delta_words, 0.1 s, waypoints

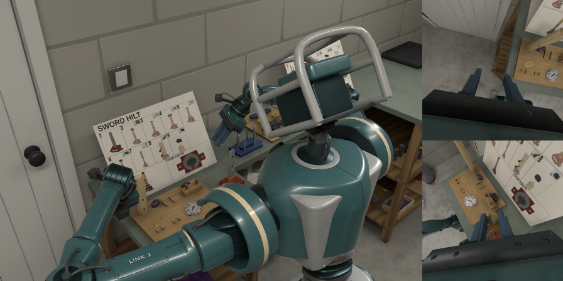R 10 771 1185, -57 80 -18, -31 -1 95, 24. L -276 786 818, -24 92 31, 78 -1 62, 48. Base. Camera 1791, -1 55 84, 100 1 0

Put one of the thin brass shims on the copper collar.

R right 34 down 3 away 6 ccw 10 close 24 L away 1 tipaway 0 B500500500
